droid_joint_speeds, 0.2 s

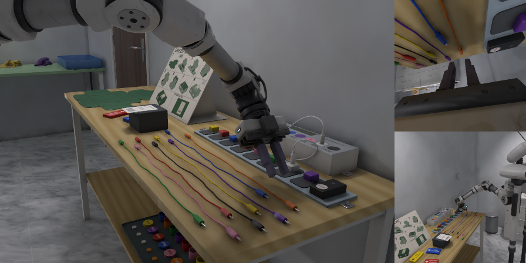R joints 29 101 -127 79 73 -85 -47, 851 -133 66, 13 -70 -71, 98 18 0, 22. Torso joints 681. Base. Camera 536 -773 368, 20 93 -30, 98 -21 0

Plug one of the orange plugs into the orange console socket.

[-0.01, -0.01, -0.01, 0.00, -0.01, -0.01, -0.02, 0.80, 0.000, 0.000, 0.000, 0.00]
